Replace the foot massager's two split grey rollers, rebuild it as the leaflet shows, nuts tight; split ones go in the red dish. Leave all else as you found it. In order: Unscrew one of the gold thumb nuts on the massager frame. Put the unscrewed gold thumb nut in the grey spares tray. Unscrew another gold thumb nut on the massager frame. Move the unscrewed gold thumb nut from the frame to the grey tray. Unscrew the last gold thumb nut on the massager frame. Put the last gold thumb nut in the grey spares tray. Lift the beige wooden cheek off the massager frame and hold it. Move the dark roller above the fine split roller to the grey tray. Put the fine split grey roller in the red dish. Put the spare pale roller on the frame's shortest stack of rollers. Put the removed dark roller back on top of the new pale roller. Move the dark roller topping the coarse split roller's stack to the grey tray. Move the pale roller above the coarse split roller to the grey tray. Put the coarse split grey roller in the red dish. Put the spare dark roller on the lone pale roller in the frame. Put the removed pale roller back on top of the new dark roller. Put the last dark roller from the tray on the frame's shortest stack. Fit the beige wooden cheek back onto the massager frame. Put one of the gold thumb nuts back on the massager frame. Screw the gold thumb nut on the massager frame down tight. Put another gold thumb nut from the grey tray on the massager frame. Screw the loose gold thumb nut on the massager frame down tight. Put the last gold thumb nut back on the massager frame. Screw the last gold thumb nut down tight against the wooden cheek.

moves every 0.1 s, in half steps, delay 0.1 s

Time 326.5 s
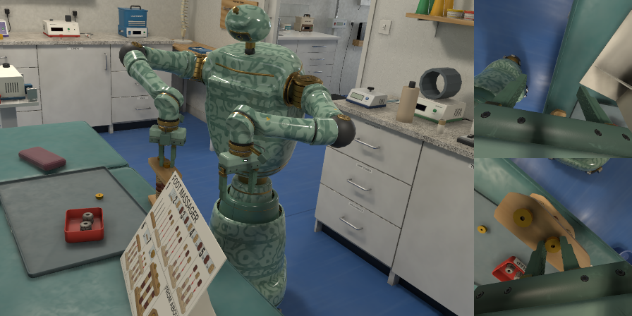C522 R456651592500600500596500472024e416571647 L512645537501600499418500443087e582597555

R501496499500608500500
R501496499497608500500
R500496500499606501500
R500496500499582501500
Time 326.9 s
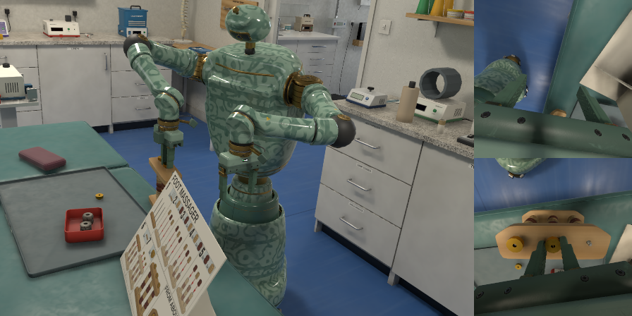C522 R456651592500600500546500411024e420563646 L512645537501600499418500443087e582597555

R500496500500540500500
hold
R500496500
hold
R500496500499498501511
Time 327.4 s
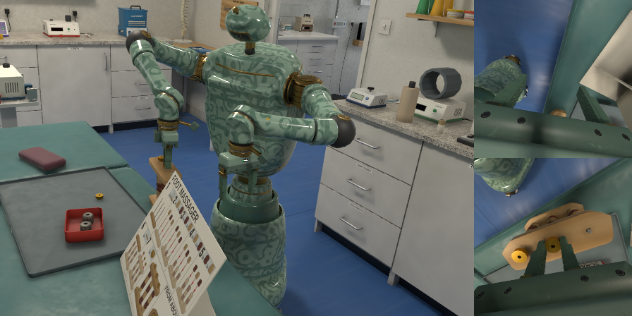C522 R456651592500600500529500404024e421561645 L512645537500600499418500443087e582597555

hold
R501496501500500500500
hold
R500500503500476500500
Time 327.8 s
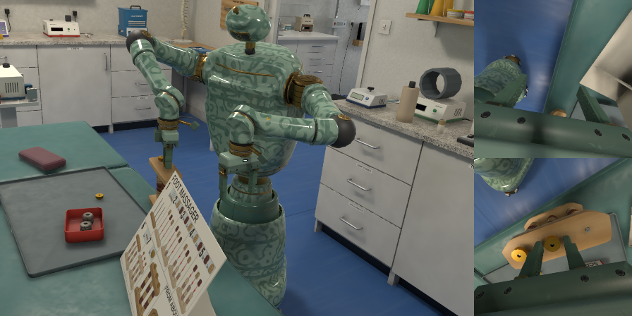C522 R456650592500600500530500405035e421561646 L512645537500600499418500443087e582597555

R500500503500434500500
R501500501500404500500
R500500500501394501500
R499500501501392501500
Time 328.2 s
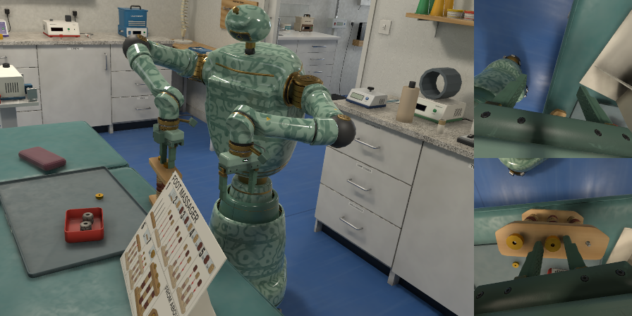C522 R456650592500600500580500440035e417568646 L512645537500600499418500443087e582597555

R499500501500392500500
R499500501500394500500
R501500501501394501500
R501500501501394501500
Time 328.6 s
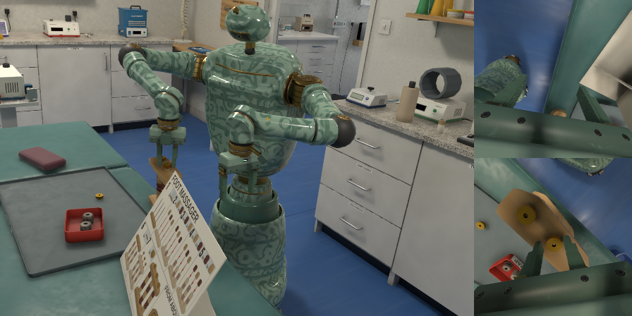C522 R456650592500600500599500517035e414576647 L512645537500600499418500443087e582597555

R501500501501394501500
R500500500501394499500
R500500500501394499500
R500500500500394500500
